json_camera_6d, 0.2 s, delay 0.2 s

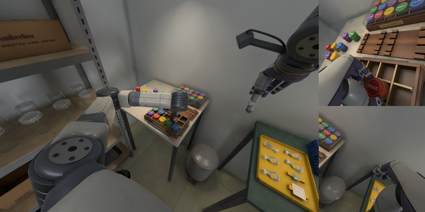R 301 -21 343, 0 76 65, 64 -50 58, 96, tips 15 -12 123, 21 106 124, 4 106 125, -13 107 122, -28 104 102. L 87 63 652, 0 76 65, 11 64 -76, 23, tips 15 -20 125, 15 -71 125, 7 -45 62, -10 -43 56, -22 -42 51. Base. Camera 542, 0 -76 -65
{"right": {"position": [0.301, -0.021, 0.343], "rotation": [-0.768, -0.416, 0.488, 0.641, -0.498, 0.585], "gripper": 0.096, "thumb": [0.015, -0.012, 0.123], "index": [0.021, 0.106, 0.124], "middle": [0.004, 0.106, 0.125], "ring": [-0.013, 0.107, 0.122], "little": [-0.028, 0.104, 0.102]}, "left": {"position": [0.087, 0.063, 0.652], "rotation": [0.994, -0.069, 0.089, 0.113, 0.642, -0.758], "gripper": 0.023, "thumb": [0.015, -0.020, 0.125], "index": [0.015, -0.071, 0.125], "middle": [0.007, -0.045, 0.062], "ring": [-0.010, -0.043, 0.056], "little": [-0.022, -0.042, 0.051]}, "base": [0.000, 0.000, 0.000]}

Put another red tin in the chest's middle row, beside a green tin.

{"right": {"position": [0.301, -0.021, 0.343], "rotation": [-0.768, -0.416, 0.487, 0.641, -0.498, 0.585], "gripper": 0.096, "thumb": [0.015, -0.012, 0.123], "index": [0.021, 0.106, 0.124], "middle": [0.004, 0.106, 0.125], "ring": [-0.013, 0.107, 0.122], "little": [-0.028, 0.104, 0.102]}, "left": {"position": [0.087, 0.075, 0.663], "rotation": [0.994, -0.070, 0.089, 0.113, 0.642, -0.758], "gripper": 0.010, "thumb": [0.015, -0.026, 0.124], "index": [0.016, -0.065, 0.124], "middle": [0.007, -0.045, 0.062], "ring": [-0.010, -0.043, 0.056], "little": [-0.021, -0.042, 0.051]}, "base": [0.000, 0.000, 0.000]}
